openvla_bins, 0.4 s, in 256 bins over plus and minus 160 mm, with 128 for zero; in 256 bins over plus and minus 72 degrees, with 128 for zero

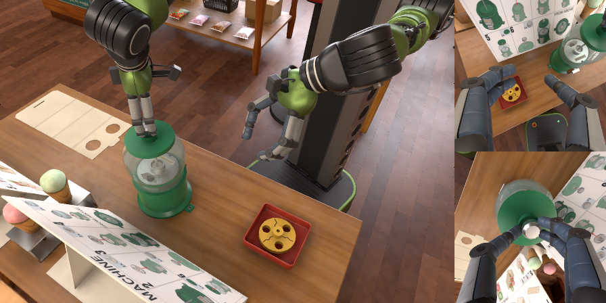R -170 -57 666, 2 77 63, 18 62 -76, 23, tips 0 -20 145, 12 20 147, -12 20 147. L 58 -16 590, -53 76 37, -52 -64 57, 44, tips 0 31 145, 12 -30 147, -12 -30 147. Base. Camera 1502, 0 -67 -75

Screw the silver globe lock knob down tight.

129 128 127 128 162 166 8 128 149 113 128 111 118 128 111 118 128 128 128 128 128 128 89 128 128 128 128 128 128 128 128 128 128 128 128
